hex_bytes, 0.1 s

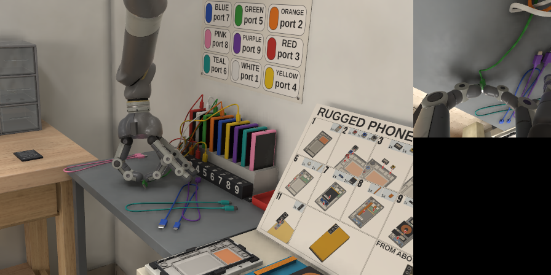R -143 455 1112, 10 97 -23, 99 -12 -9, 2, tips 0 -13 157, 30 124 157, 0 12 160, -30 119 162. Base. Camera 473, 1 29 96, 100 -4 0

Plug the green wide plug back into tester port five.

8007F6804800800800F7A800800800800800800800800800800800800800800800
